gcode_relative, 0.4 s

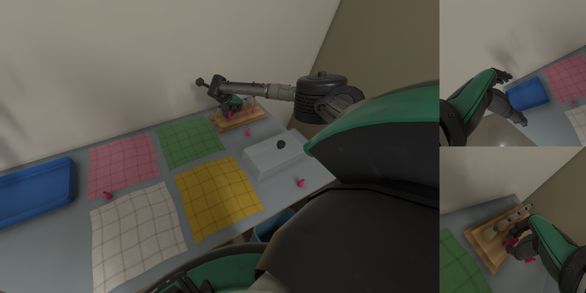R 565 -457 63, -1 -1 -100, 27 -96 0, 13, tips 15 31 124, 25 58 126, 6 61 125, -10 43 56, -22 42 51. L 546 240 376, 0 0 -100, -100 0 0, 96, tips 15 12 123, 21 -106 124, 4 -106 125, -13 -107 122, -28 -104 102. Base. Head -36 49. Camera 77 -46 591, 51 -38 -77, -58 -81 2

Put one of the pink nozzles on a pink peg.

T1 G91 G1 X1.0 Y0.6 Z-9.3 A-0.3 B-0.4 C0.0 S0.1
